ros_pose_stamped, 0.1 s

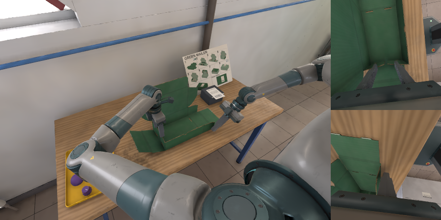R 470 -172 38, 11 57 -82, -99 8 -8, 0. L 588 126 87, 1 -8 -100, -100 3 -1, 63. Base. Camera 91 336 762, 64 -33 -70, -48 -88 -3
right_pose: {position: {x: 0.4697, y: -0.1720, z: 0.0377}, orientation: {x: -0.656, y: 0.691, z: 0.178, w: 0.246}}
right_gripper: {position: 0.0000}
left_pose: {position: {x: 0.5879, y: 0.1258, z: 0.0872}, orientation: {x: 0.696, y: -0.717, z: 0.030, w: 0.025}}
left_gripper: {position: 0.0629}
base: {forward: 0.0000, left: 0.0000, turn_left: 0.000}

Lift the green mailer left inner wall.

right_pose: {position: {x: 0.4719, y: -0.1708, z: 0.0370}, orientation: {x: -0.656, y: 0.691, z: 0.179, w: 0.245}}
left_pose: {position: {x: 0.5872, y: 0.1272, z: 0.0720}, orientation: {x: 0.697, y: -0.717, z: 0.024, w: 0.027}}
left_gripper: {position: 0.0670}
